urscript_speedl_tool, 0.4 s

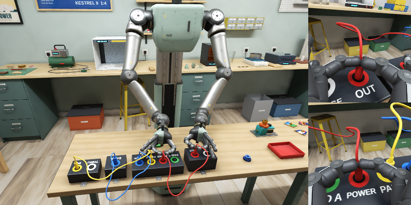R 38 543 607, -4 16 -99, -100 -5 3, 0, tips 0 -12 129, 23 92 138, 0 6 131, -23 91 138. L 188 523 624, -31 5 -95, -95 -4 31, 0, tips 0 11 129, 23 -78 145, 0 -5 131, -23 -78 145. Base. Camera 631, 0 43 91, 100 0 0

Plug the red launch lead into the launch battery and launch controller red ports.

speedl(in_tool([0.001, 0.001, 0.000, 0.00, 0.00, 0.00]), a=5) # right
rq_move(255) # right
set_thumb([0.000, 0.006, -0.005]) # right
set_index([0.000, -0.015, 0.007]) # right
set_middle([0.000, -0.008, -0.008]) # right
set_ring([0.000, -0.010, 0.008]) # right
speedl(in_tool([0.000, 0.000, 0.000, 0.00, 0.00, 0.00]), a=5) # left
rq_move(255) # left
set_thumb([0.000, -0.001, 0.001]) # left
set_index([0.000, 0.004, 0.001]) # left
set_middle([0.000, 0.000, 0.000]) # left
set_ring([0.000, 0.000, 0.000]) # left
set_base([0.000, 0.000, 0.000])
